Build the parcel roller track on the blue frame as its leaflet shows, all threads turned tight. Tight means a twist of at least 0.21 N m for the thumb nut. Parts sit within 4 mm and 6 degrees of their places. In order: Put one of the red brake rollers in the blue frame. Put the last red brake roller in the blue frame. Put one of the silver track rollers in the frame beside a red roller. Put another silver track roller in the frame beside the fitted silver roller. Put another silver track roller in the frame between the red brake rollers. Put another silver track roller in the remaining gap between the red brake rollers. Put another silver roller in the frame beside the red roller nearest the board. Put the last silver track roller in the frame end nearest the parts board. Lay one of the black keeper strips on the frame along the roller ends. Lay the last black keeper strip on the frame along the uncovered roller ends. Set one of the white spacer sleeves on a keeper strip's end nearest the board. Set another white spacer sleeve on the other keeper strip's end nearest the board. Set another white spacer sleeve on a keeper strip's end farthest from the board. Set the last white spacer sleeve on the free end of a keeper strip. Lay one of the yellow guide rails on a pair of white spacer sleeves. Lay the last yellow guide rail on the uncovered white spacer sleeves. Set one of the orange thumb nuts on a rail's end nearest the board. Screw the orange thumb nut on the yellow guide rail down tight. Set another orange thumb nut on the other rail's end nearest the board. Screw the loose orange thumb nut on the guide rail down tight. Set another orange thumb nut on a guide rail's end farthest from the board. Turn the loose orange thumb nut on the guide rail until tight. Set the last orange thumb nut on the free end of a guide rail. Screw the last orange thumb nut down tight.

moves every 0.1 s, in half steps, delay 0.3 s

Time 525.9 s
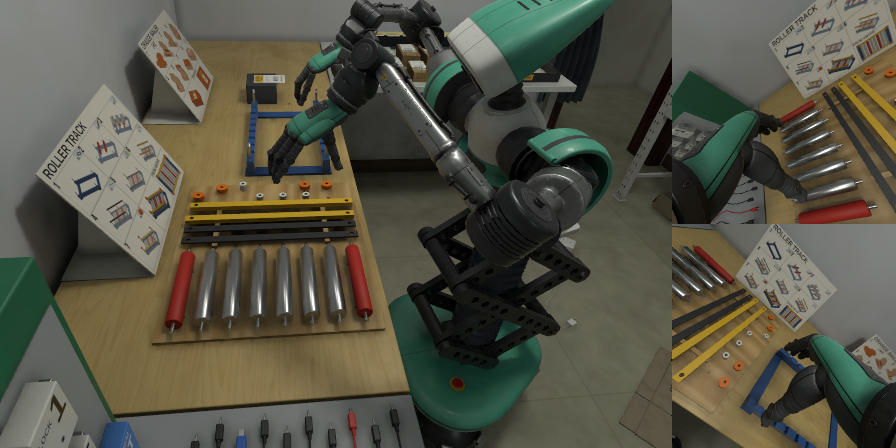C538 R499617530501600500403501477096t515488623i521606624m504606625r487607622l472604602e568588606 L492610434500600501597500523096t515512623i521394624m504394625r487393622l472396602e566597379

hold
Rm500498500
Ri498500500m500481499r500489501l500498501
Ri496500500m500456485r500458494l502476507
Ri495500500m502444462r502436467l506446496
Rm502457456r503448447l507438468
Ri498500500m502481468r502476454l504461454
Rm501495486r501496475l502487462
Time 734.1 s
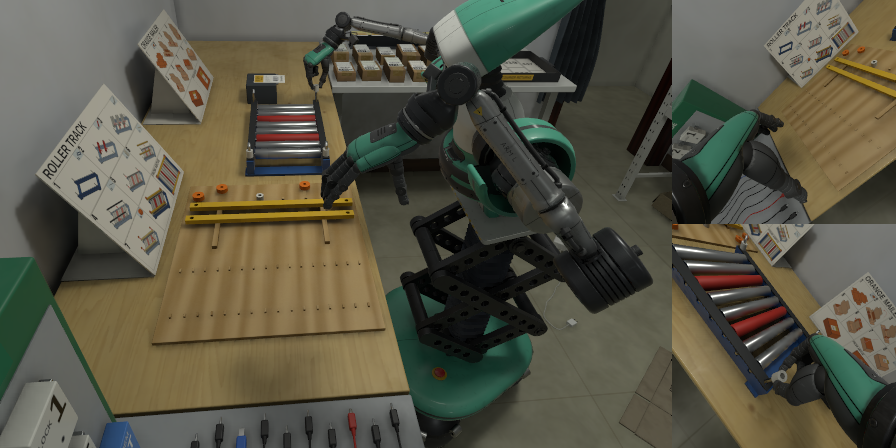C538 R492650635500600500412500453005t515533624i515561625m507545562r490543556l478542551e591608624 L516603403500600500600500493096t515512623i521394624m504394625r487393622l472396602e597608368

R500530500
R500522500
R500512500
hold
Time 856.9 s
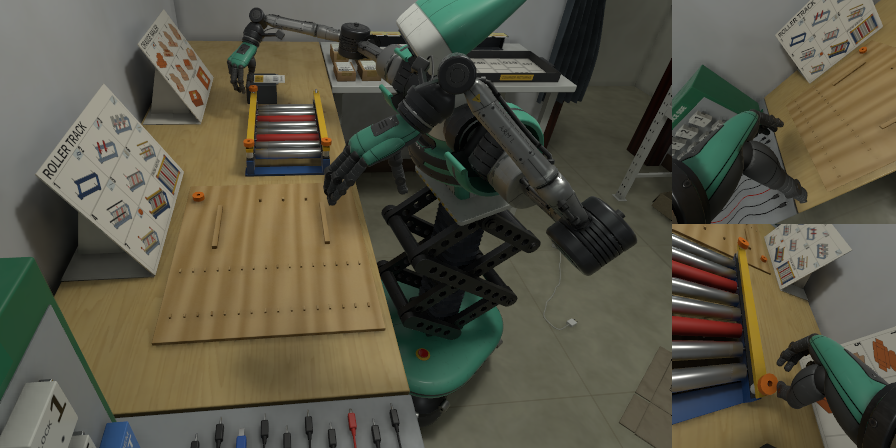C538 R433650628499600500448499415024t508531622i524570626m506570626r490540566l479539560e523610629 L517603408500600500599500510096t515512623i521394624m504394625r487393622l472396602e603608388

R486500459t504501500
R468500473t499505499
R459500491t497507499
R464500518t494507499
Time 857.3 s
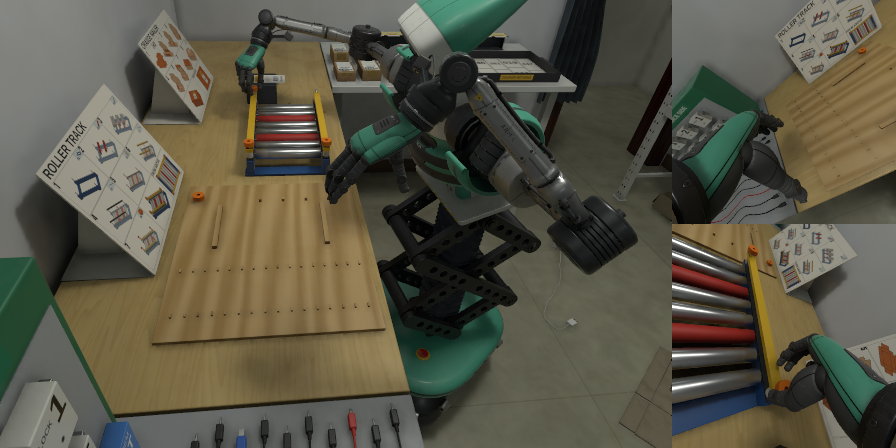C538 R439650624499600500448500415037t517518625i524570626m506570626r490540566l479539560e530612633 L517603409500600500600500510096t515512623i521394624m504394625r487393622l472396602e603608388

R477502539t491503499
R498504545t491499500
R520504543t493494501
R536504529t497491502
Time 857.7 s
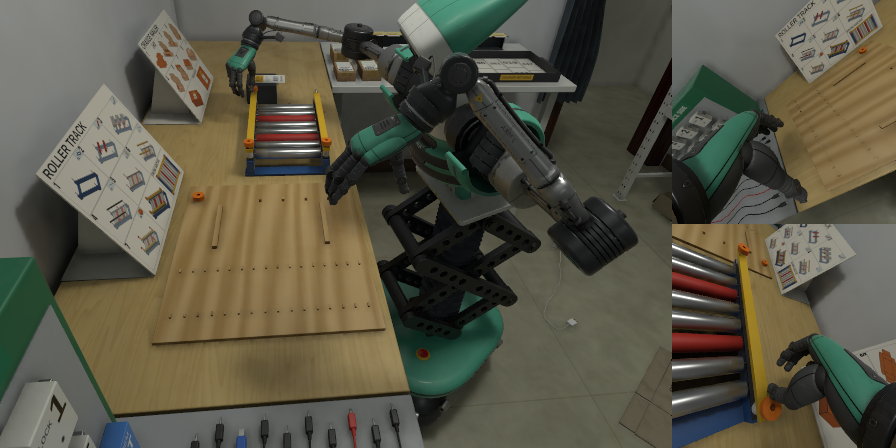C538 R432650621500600500448500415028t521527624i524570626m506570626r490540566l479539560e523610629 L517603408500600500600500510096t515512623i521394624m504394625r487393622l472396602e603608388

R543502510t501489502
R538500489t505491502
R526498470t509496501
R507498460t509500501
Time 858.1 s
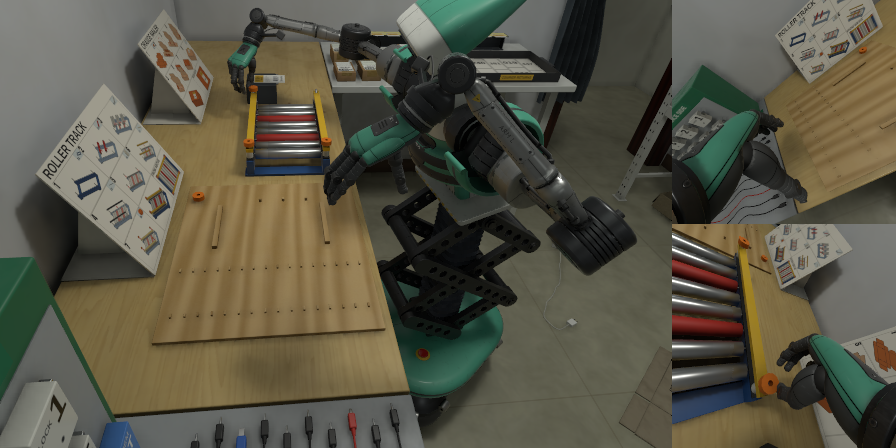C538 R434650628499600500448500415026t507529623i524570626m506570626r490540566l479539560e523610629 L517603408500600500600500510096t515512623i521394624m504394625r487393622l472396602e603608388

R488498461t508504500
R467500471t505508500
R457500487t502511499e457482479
R462500514t497511499
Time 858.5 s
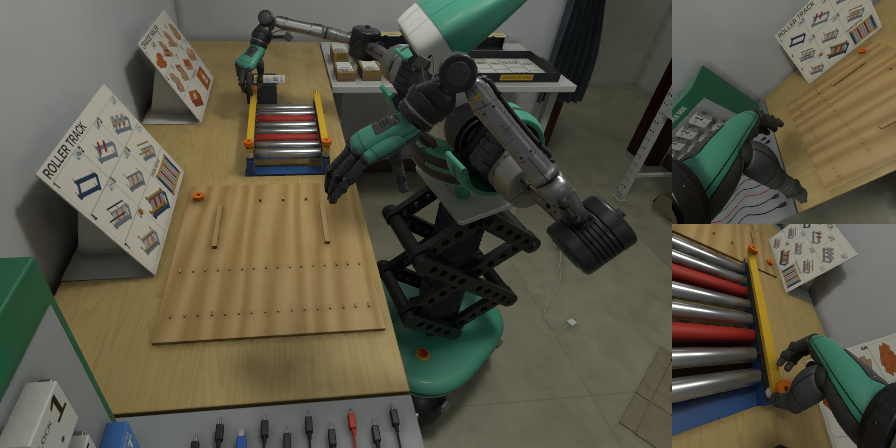C538 R439651624500600500448500415040t513515625i524570626m506570626r490540566l479539560e530612633 L517603409500600500600500510096t515512623i521394624m504394625r487393622l472396602e602608388

R476500537t494507499
R500506547t493501499
R520504543t493496500
R535502530t494490502
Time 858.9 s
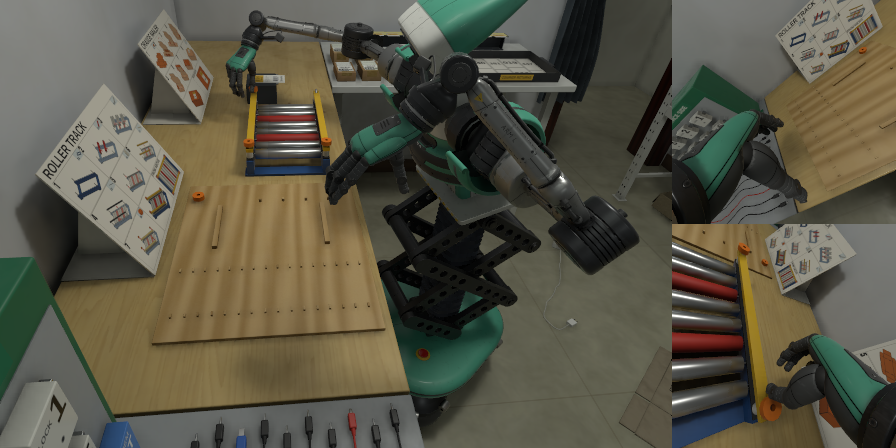C538 R432650621500600500448500415029t522526624i524570626m506570626r490540566l479539560e523609629 L517603408500600500600500510096t515512623i521394624m504394625r487393622l472396602e603608388

R544502511t499485503
R541502492t504482504
R533500474t509482504
R513498460t515492503
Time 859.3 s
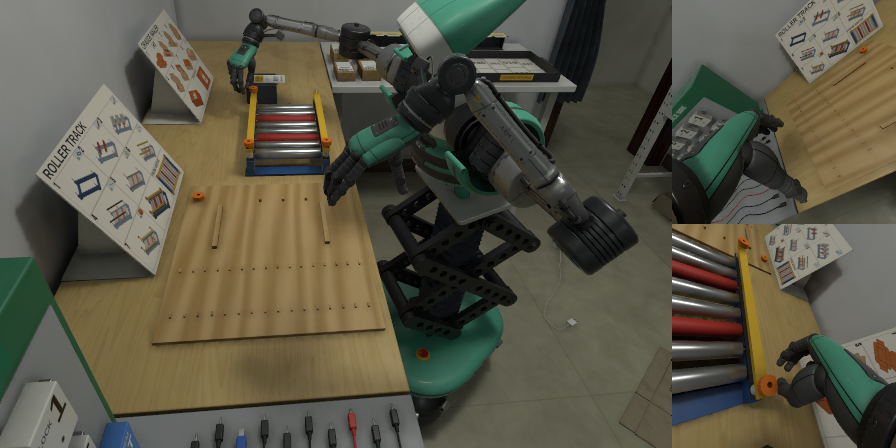C538 R433650628499600500448499415017t509538620i524570626m506570626r490540566l479539560e523610629 L517603408500600500599500510096t515512623i521394624m504394625r487393622l472396602e603608388

R490498458t513500501
R468500470t511505500
R456500486t506510500
R462500514t500512499
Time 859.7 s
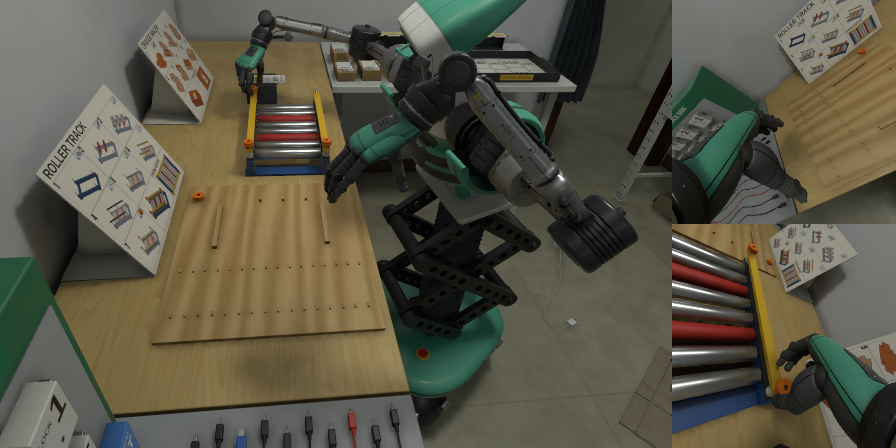C538 R439651624500600500448500415042t510513625i524570626m506570626r490540566l479539560e530612633 L517603409500600500600500510096t515512623i521394624m504394625r487393622l472396602e603608388

R476500537t496511499
R497502547t493504500
R518506545t491496501
R538504539t489489503
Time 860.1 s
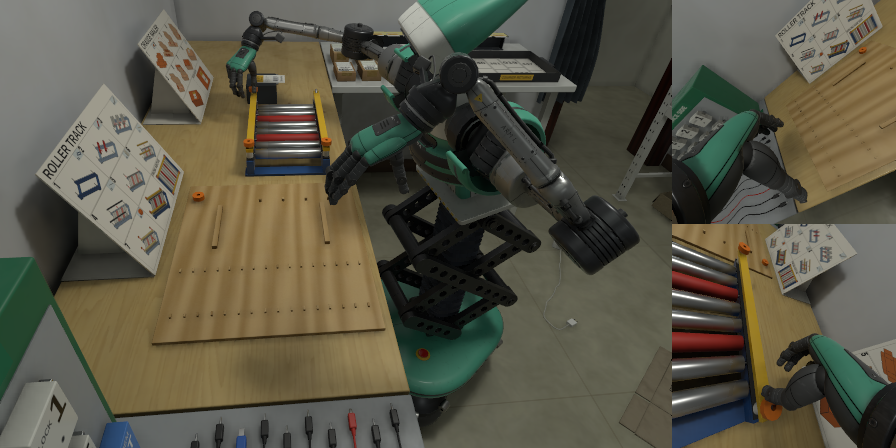C538 R432651621500600500448500415033t528522625i524570626m506570626r490540566l479539560e523610629 L517603408500600500600500510096t515512623i521394624m504394625r487393622l472396602e603608388

R546504530t488481504
R539502523t490471506
Rt493462508
Rt495459507
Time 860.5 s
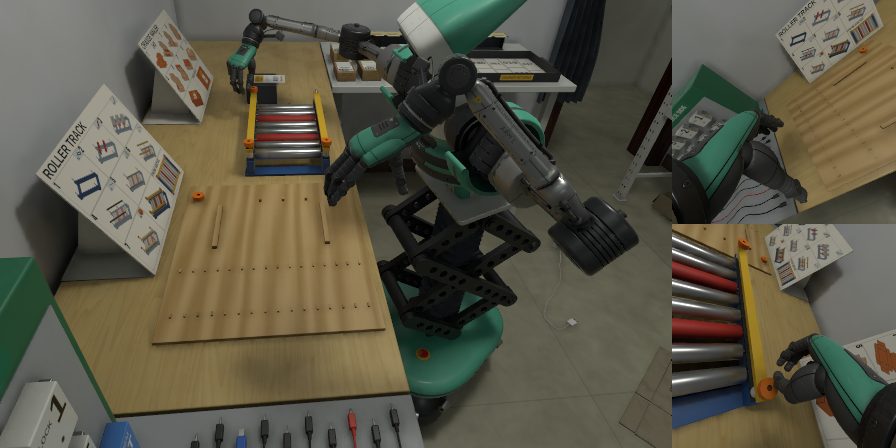C538 R433651627499600500448499414009t520546618i524570626m506570626r490540566l479539560e523610629 L517603408500600500599500510096t515512623i521394624m504394625r487393622l472396602e603608388

Rt498464504
Rt503473501
Rt507485500
Rt506503501
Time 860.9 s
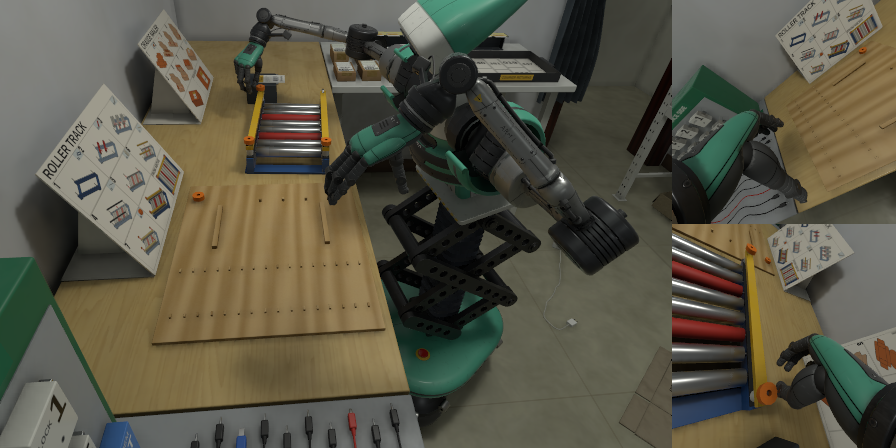C538 R438650629499600500448499415028t508527623i524570626m506570626r490540566l479539560e527611632 L517603408500600500600500510096t515512623i521394624m504394625r487393622l472396602e603608388

Rt504517501
R500498500t502520500
R498498496t503522499
Rt504522498
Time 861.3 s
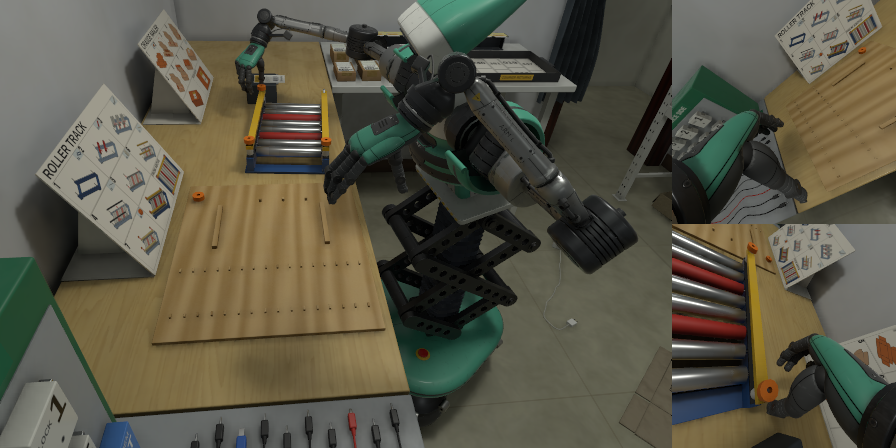C538 R439651630500600500448500415052t513503624i524570626m506570626r490540566l479539560e528611632 L517603409500600500600500510096t515512623i521394624m504394625r487393622l472396602e603608388

R498496493t506522498
Rt508520497
Rt509514498
R503498500t508507499
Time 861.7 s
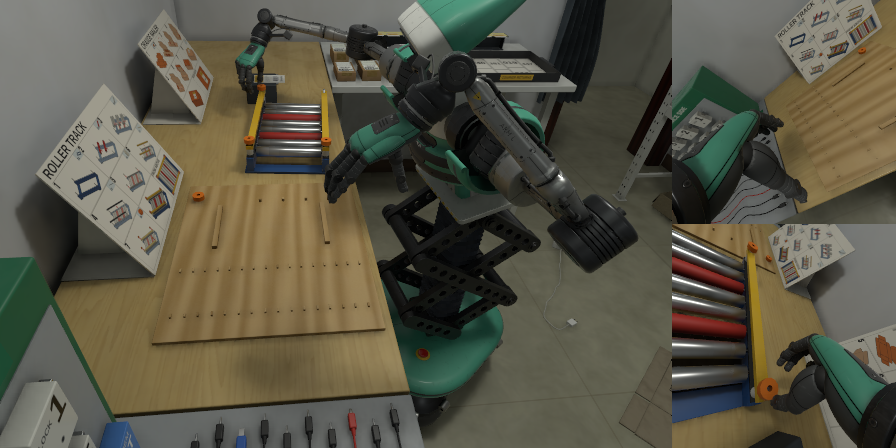C538 R438651631500600500448500415040t509515625i524570626m506570626r490540566l479539560e528611632 L517603409500600500600500510096t515512623i521394624m504394625r487393622l472396602e603608388

R502498510t506501500
R500498511t505497501
R504498504t503492502
R506500497t502489503
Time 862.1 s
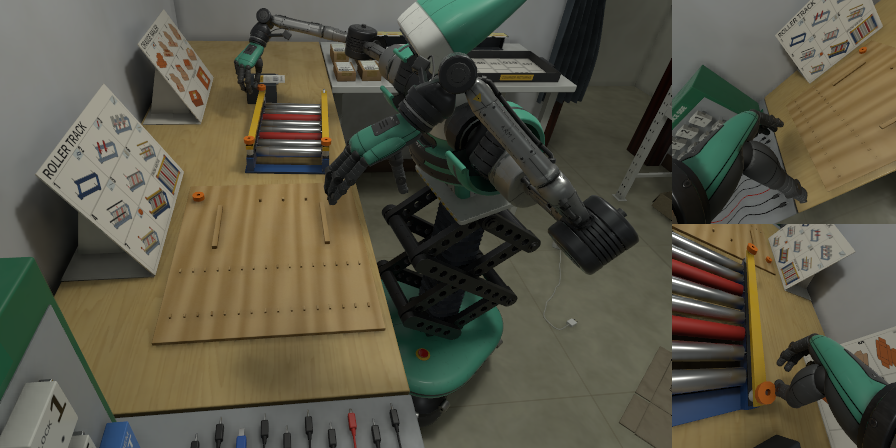C538 R438651630500600500448500414020t515535622i524570626m506570626r490540566l479539560e527611631 L517603408500600500599500510096t515512623i521394624m504394625r487393622l472396602e603608388

R505500491t502487503
R504500493t503485503
Rt504485502
R504502501t504485502
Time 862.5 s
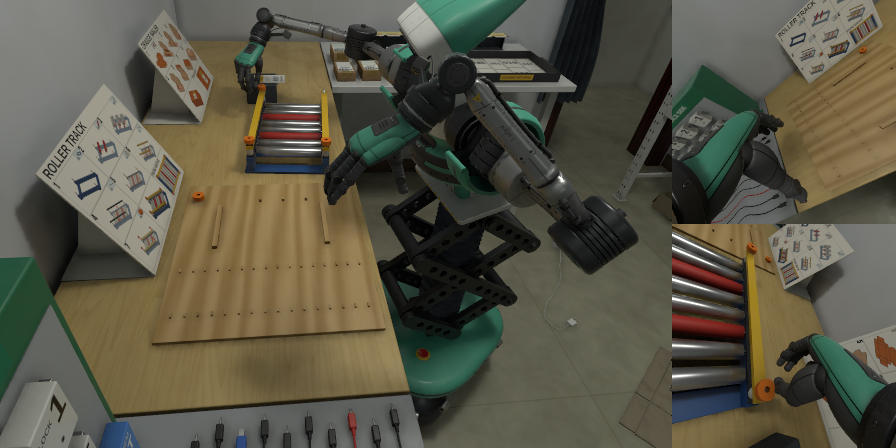C538 R438650630499600500448500414019t516536622i524570626m506570626r490540566l479539560e527611631 L517603408500600500600500510096t515512623i521394624m504394625r487393622l472396602e603608388

R506502503t505484502
Rt505484502
Rt505484502
Rt505483502
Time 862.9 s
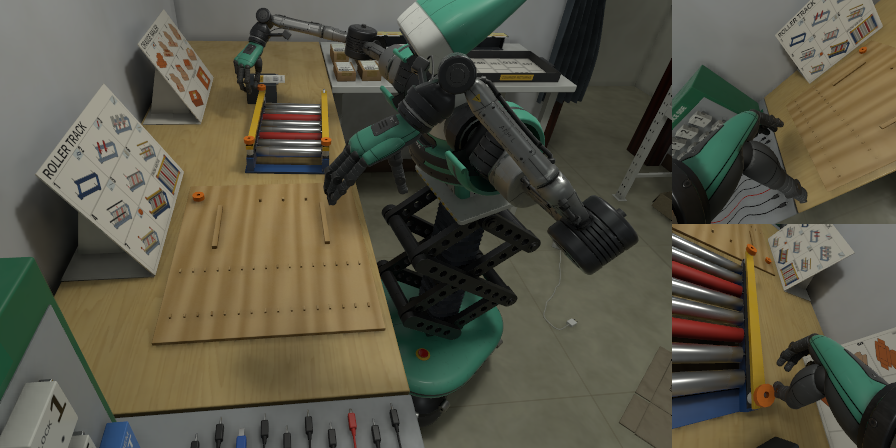C538 R437650629499600500448499414025t514530623i524570626m506570626r490540566l479539560e527611631 L517603408500600500600500510096t515512623i521394624m504394625r487393622l472396602e603608388

R509496505t506479502i500502500m500503500
R507484507t506478502
R507472507t507477501
R509464505t508479501
R509466503t508488500
R503474500t497509500
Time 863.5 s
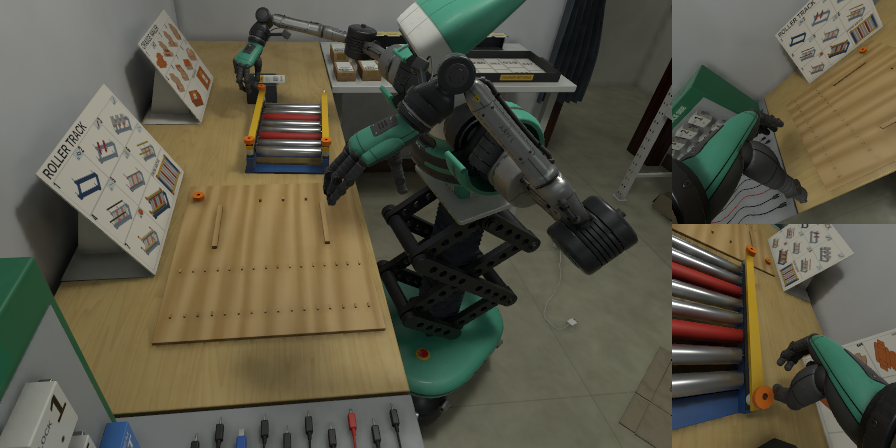C538 R437649629499600500449499414032t513525624i524571626m506572626r490540566l479539560e527611631 L516603408500600500599500510096t515512623i521394624m504394625r487393622l472396602e603608388

R499486499t495514500
Rt495513499
Rt498507499
hold
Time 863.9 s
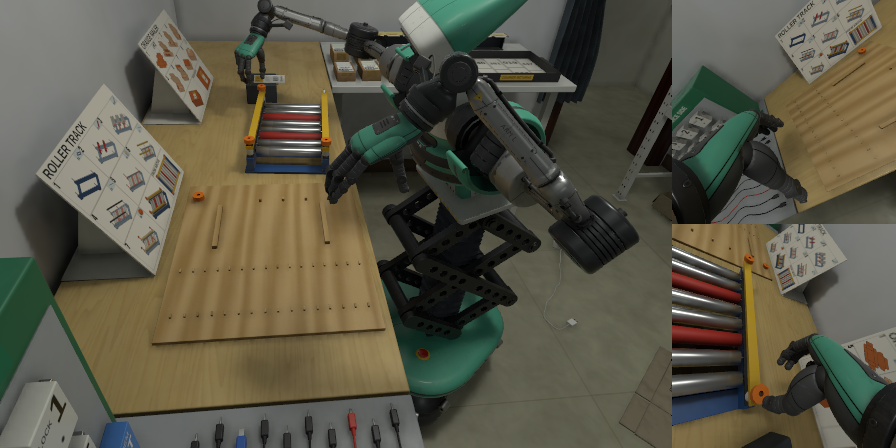C538 R439643630500600500448500415050t520508625i524572626m506573626r490540566l479539560e527610631 L517603409500600500600500510096t515512623i521394624m504394625r487393622l472396602e603608388

hold
hold
hold
hold
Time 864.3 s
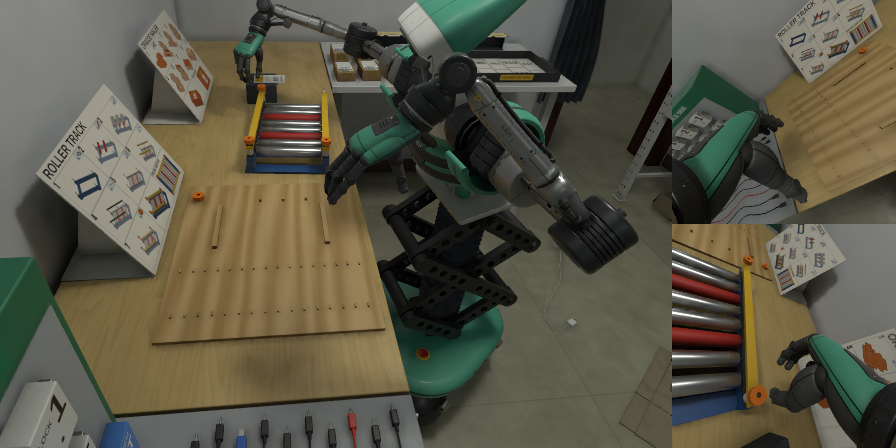C538 R438642629500600500448500415037t515521624i524572626m506573626r490540566l479539560e526610631 L517603409500600500600500510096t515512623i521394624m504394625r487393622l472396602e603608388

hold
hold
R501500501
hold
R501500501
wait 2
R513506512i500498499m500499499
R528512523t500506499i499495499m500496499r500500499l500500499
R533522526t500501500i500498500m500498500r500499500l500501500
R529532522t500503500i500498500m500498500r500500499
R516534512t501511498i500495499m500494498r500500498l500500498
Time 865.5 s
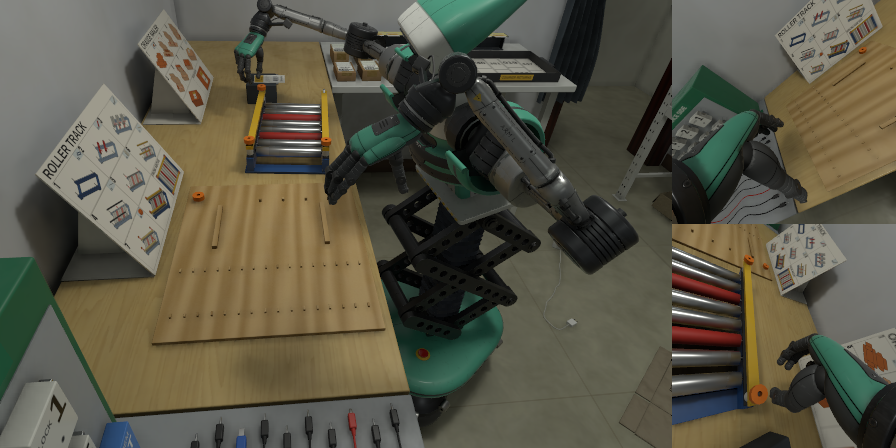C538 R439643630500600500448500415036t515521624i524571626m506572626r490540566l479539560e527610631 L517603408500600500600500510096t515512623i521394624m504394625r487393622l472396602e603608388

R504528504t500501500i500499500m500499500r500501500l500499500
R500516500i500502500m500501500r500500501
Rt499495501i500504500m500504501l500500501
Ri500503500
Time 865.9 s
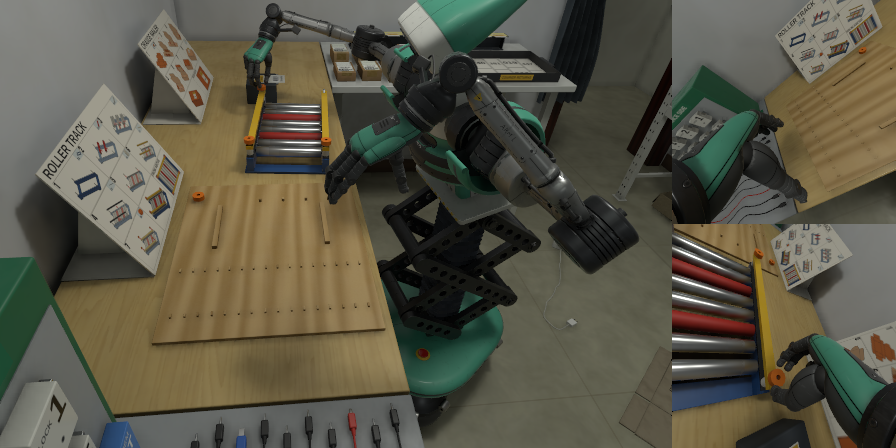C538 R445649635500600500448500415028t516526624i524567625m506569625r490540565l479540559e533612634 L517603409500600500600500510096t515512623i521394624m504394625r487393622l472396602e603608388

R501500501i500501500m500501500
hold
hold
Rt500501500
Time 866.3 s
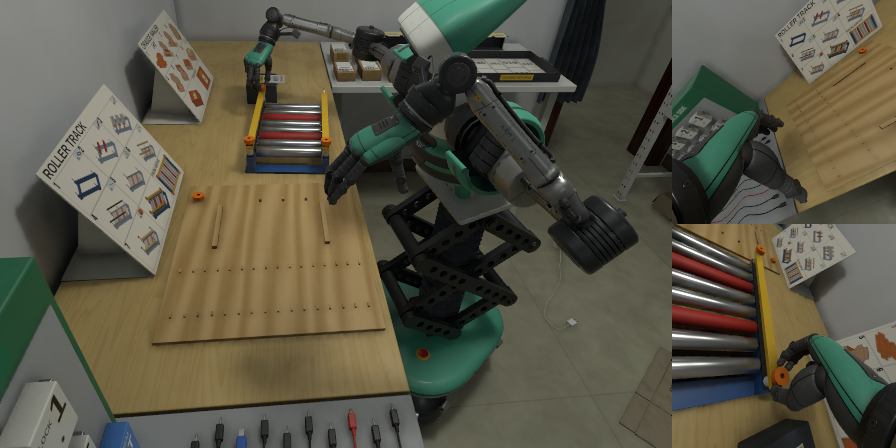C538 R445651635500600500448500415031t515524624i524570625m506570625r490540566l478539559e533613634 L517603409500600500600500510096t515512623i521394624m504394625r487393622l472396602e603608388

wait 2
R476498499
R455498498501500499500
R455500477
R472500463
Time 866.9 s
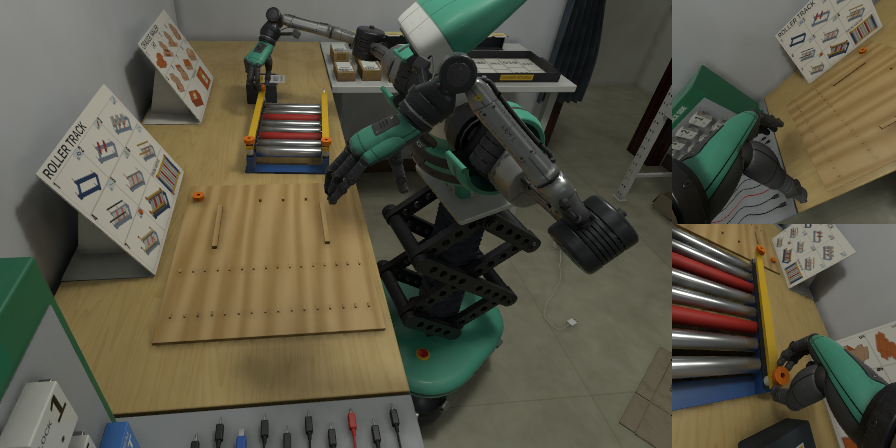C538 R445651635500600500448500415031t515524624i524570625m506570625r490540566l478539559e534613634 L517603409500600500600500510096t515512623i521394624m504394625r487393622l472396602e603608388

R500498486
R524496515
R537496519t503502500
R544498506t506499500
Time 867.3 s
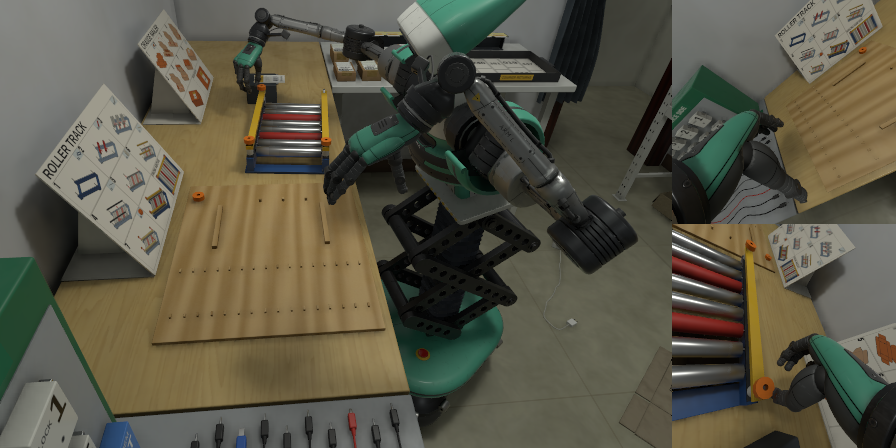C538 R437651631501600501448501415034t513521624i524570625m506570625r490540566l478539559e525611630 L517603409500600500600500510096t515512623i521394624m504394625r487393622l472396602e603608388

R541498483t508499501
R529496467t509502500
R507498457t507504500
R483500459
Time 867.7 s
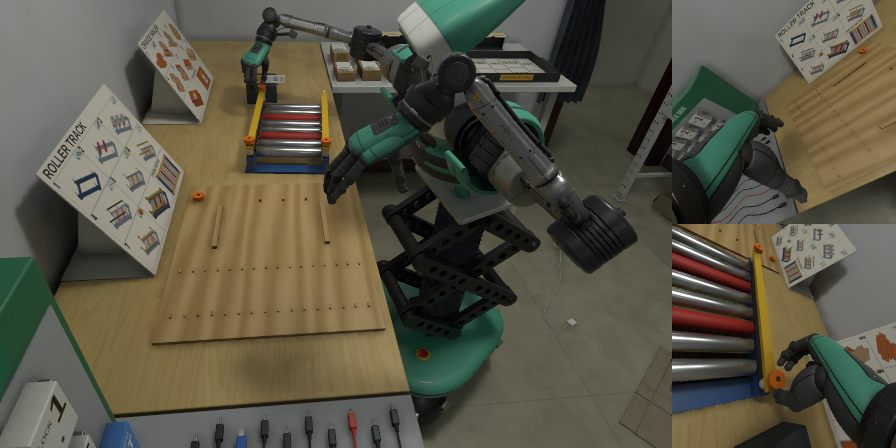C538 R444651633500600501448501415034t511522624i524570625m506570625r490540566l478539559e531612633 L517603409500600500600500510096t515512623i521394624m504394625r487393622l472396602e603608388

R465500473t499501500
R456500491t497500500
R465502517
R480500539t497499500
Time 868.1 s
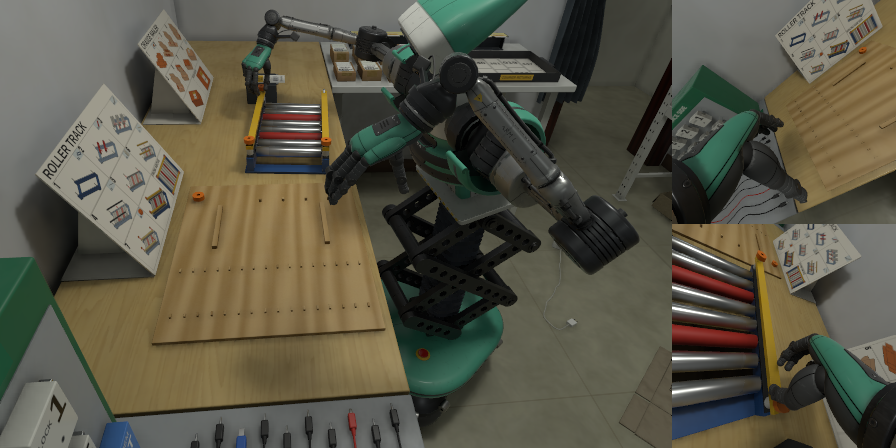C538 R444651625500600501448501415031t519524624i524570625m506570625r490540566l478539559e535613635 L517603408500600500600500510096t515512623i521394624m504394625r487393622l472396602e603608388

R501500545t497497500
R522502543t497493501
R541502533t499490501
R549502521t502488502
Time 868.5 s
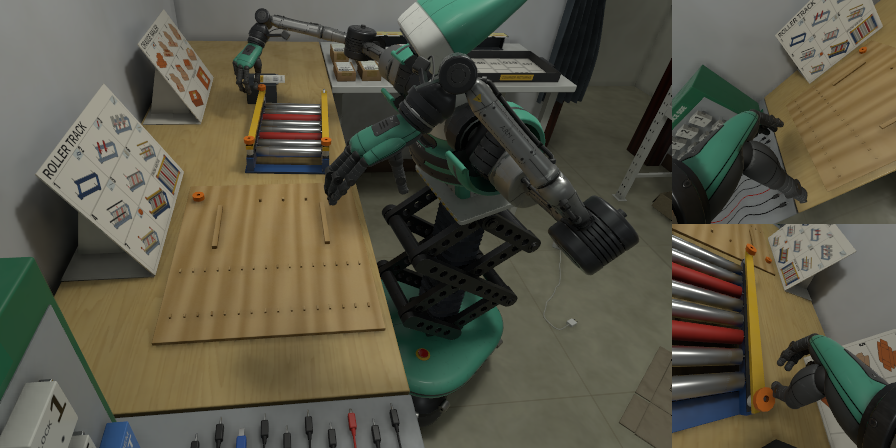C538 R437650629500600500448500415025t516530623i524570625m506570625r490540566l478539559e527612631 L517603408500600500599500510096t515512623i521394624m504394625r487393622l472396602e603608388

R536500509t507489502
R516496501t505496501
Rt502502500
Rt501504500
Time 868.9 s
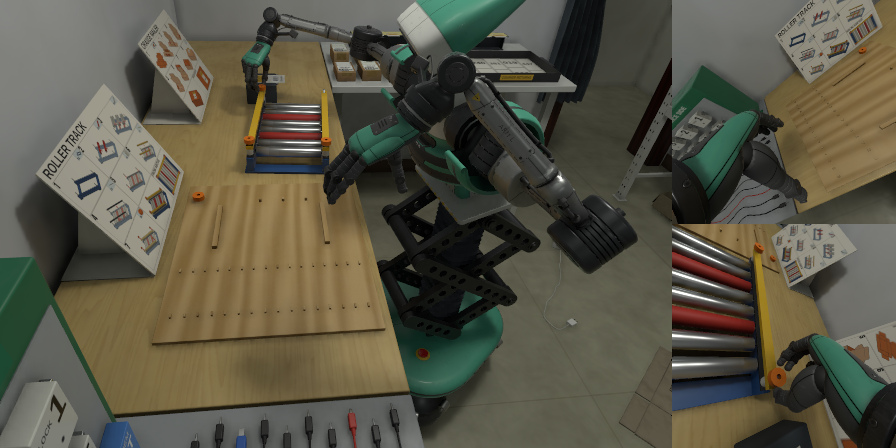C538 R444651635500600500448501415034t512522624i524570625m506570625r490540566l478539559e532613634 L517603409500600500600500510096t515512623i521394624m504394625r487393622l472396602e603608388

Rt500504500
hold
R501500496
R506500479
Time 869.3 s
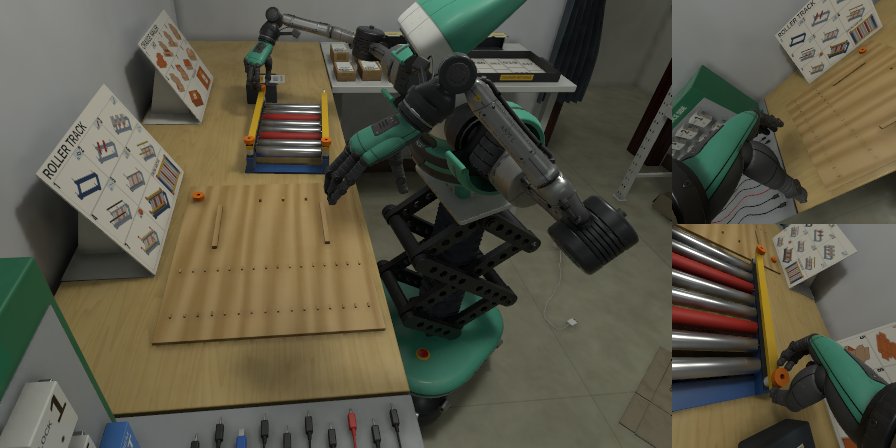C538 R445651635500600500448501415033t515522624i524570625m506570625r490540566l478539559e533613634 L517603408500600500600500510096t515512623i521394624m504394625r487393622l472396602e603608388

R512500461
R500498456499500501500
R483498459t500502499
R464500471t499503499
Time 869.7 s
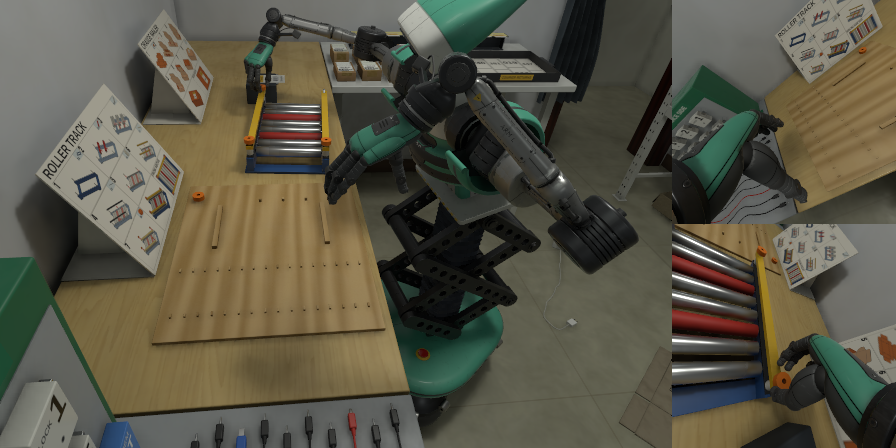C538 R446651632500600500448501415033t515522625i524570625m506570625r490540566l478539559e535613635 L517603409500600500600500510096t515512623i521394624m504394625r487393622l472396602e603608388

R454502490t498504499
R459502517
R476502540t495502500
R501502545t498499500
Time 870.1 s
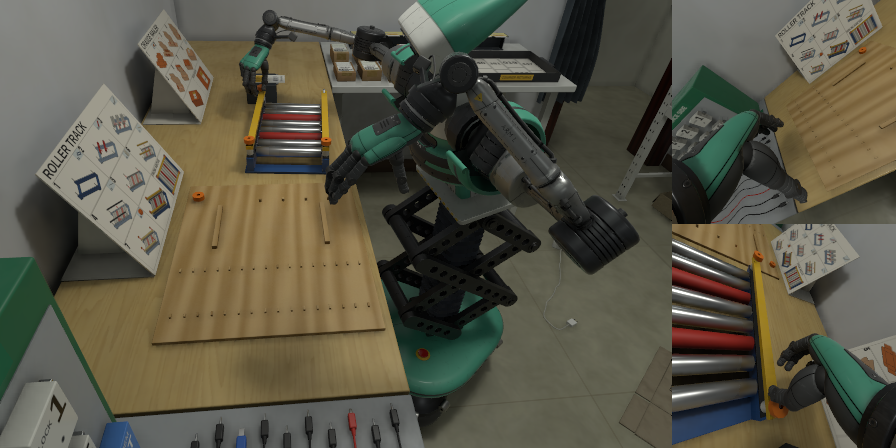C538 R442651624500600500448500415032t519523624i524570625m506570625r490540566l478539559e534613634 L517603408500600500600500510096t515512623i521394624m504394625r487393622l472396602e603608388

R522500540t499496501
R539500529t501493501
R546498519t503491502
R534498508t508492502
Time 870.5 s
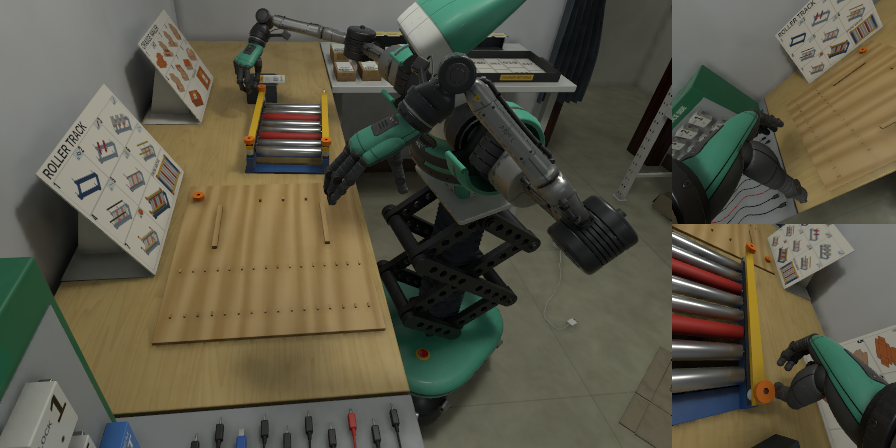C538 R438651631500600500448500415024t512531623i524570625m506570625r490540566l478539559e526612631 L517603408500600500600500510096t515512623i521394624m504394625r487393622l472396602e603608388

R516498501t507496501
Rt502500500
R499500499t500502499
hold
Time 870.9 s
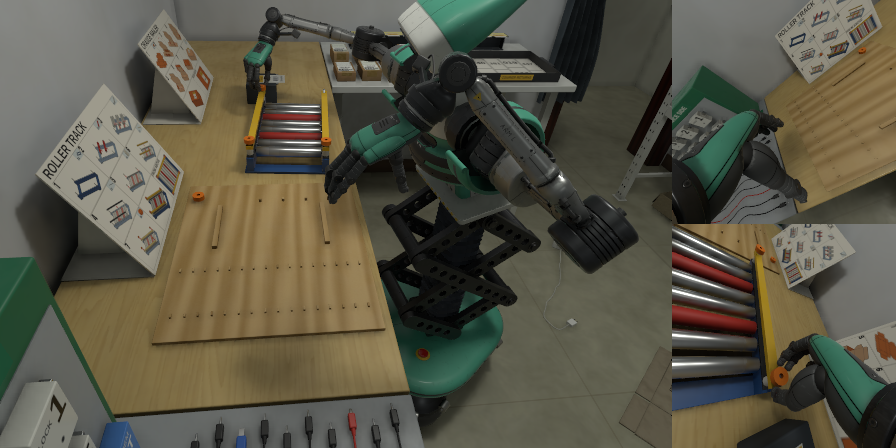C538 R445651635499600500448500415034t515522625i524570625m506570625r490540566l478539559e533613634 L517603409500600500600500510096t515512623i521394624m504394625r487393622l472396602e603608388

Rt499502500
R499498501
R490498507
R479498510
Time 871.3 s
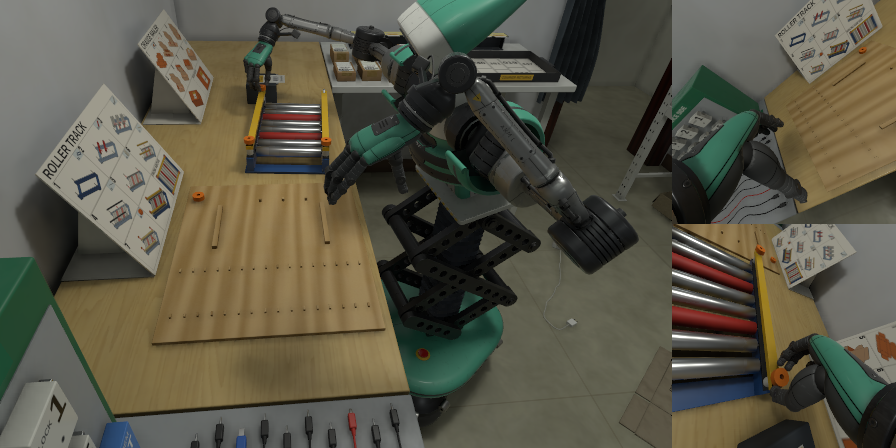C538 R445651634500600500448500415032t516523624i524570625m506570625r490540566l478539559e533613634 L517603409500600500600500510096t515512623i521394624m504394625r487393622l472396602e603608388

R472500501
R473502491
R493500487
R514498488
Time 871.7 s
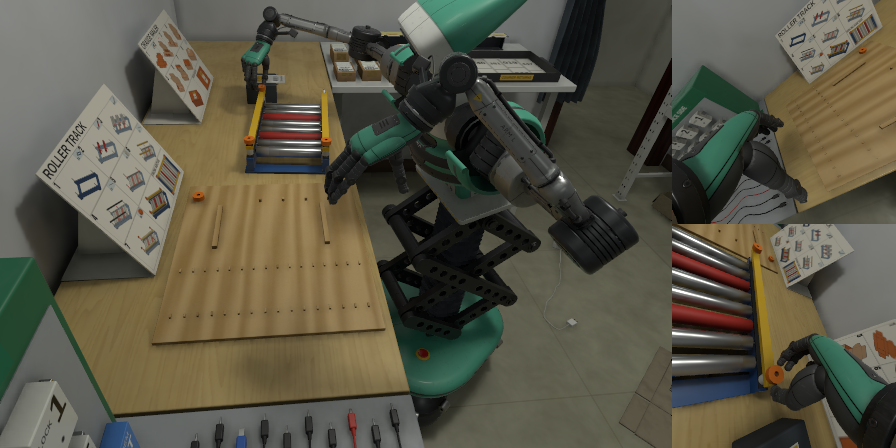C538 R442651636500600500448500415032t515524624i524570625m506570625r490540566l478539559e530613633 L517603409500600500600500510096t515512623i521394624m504394625r487393622l472396602e603608388

R525498491
R528498491
R525498485t506502500
R521498478t507504499
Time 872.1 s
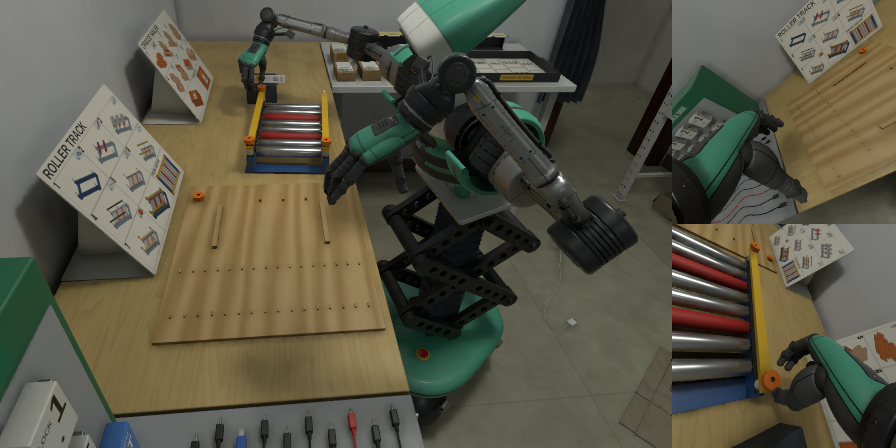C538 R441651634500600500448500415033t511522624i524570625m506570625r490540566l478539559e529612632 L517603409500600500600500510096t515512623i521394624m504394625r487393622l472396602e603608388

R519498477t507506499
R516498483t505507499
R510500507
R502500527t498500500
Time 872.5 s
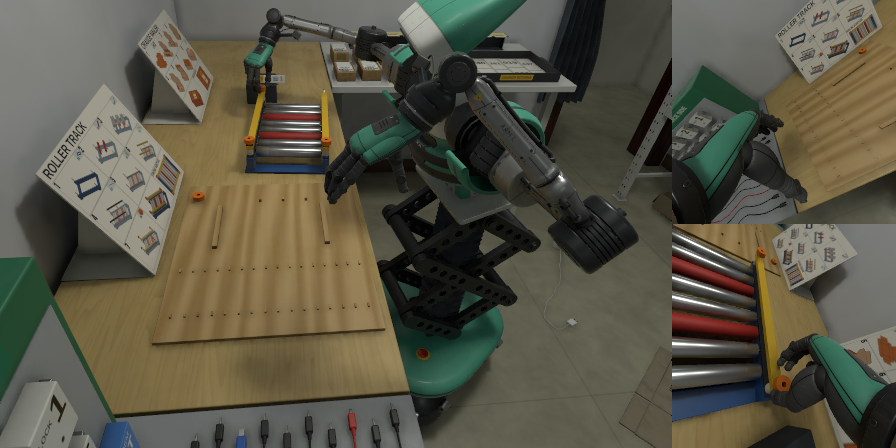C538 R446651631500600500448500415036t515519625i524570625m506570625r490540566l478539559e535613635 L517603409500600500600500510096t515512623i521394624m504394625r487393622l472396602e603608388

R489500529
R482500519
R486500509
hold
